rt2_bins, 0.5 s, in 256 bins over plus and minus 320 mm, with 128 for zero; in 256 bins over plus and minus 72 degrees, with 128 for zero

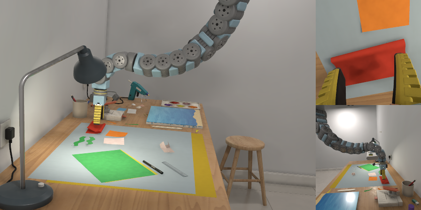R 608 293 41, 1 1 -100, -58 81 0, 83. Base. Camera -758 1704 555, 57 -79 -21, -80 -60 8

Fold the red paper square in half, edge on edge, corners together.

0 133 131 161 128 128 128 27 128 128 128
